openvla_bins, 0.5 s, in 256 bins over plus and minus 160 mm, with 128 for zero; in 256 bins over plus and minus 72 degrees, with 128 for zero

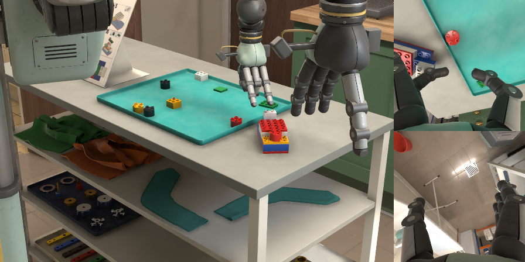R 192 -12 911, 1 91 40, -29 -38 88, 126, tips 0 -75 145, 23 74 147, 0 74 147, -23 74 147. L 142 -103 1756, 1 92 39, -26 -37 89, 38, tips 0 30 132, 23 -100 132, 0 -25 132, -23 -98 133. Base. Camera 702, -1 -92 -40

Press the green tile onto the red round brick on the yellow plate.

128 128 128 128 128 128 255 128 128 128 128 128 128 128 128 128 128 128 128 105 102 210 126 105 118 87 128 122 123 128 128 128 128 128 128 128 127 128 128 128 128
